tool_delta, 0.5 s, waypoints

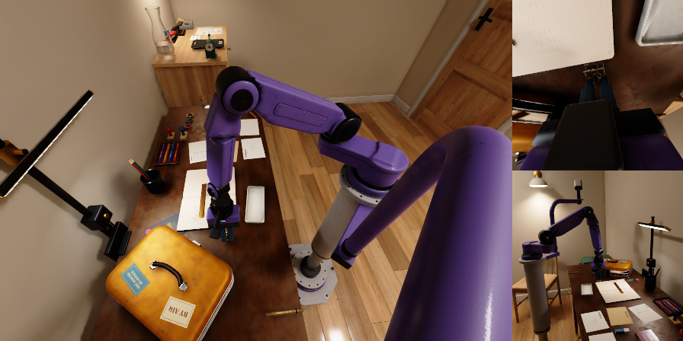R -96 647 274, 2 98 -22, 99 0 10, 15. Camera 674, 0 75 66, 100 0 0

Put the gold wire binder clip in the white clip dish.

R513525454500479500485
